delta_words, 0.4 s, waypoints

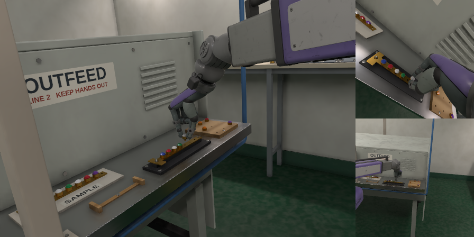R -1 240 686, 4 100 -2, -78 4 62, 0, tips 16 37 122, 15 65 123, 6 35 84, -8 30 75, -18 32 68. Base. Camera 294, -3 28 96, 100 9 0

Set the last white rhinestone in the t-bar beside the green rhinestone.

R left 1 down 5 near 2 tipnear 1 tipright 1t499501499i500498500m500500501r500500499l501500500 B500500500
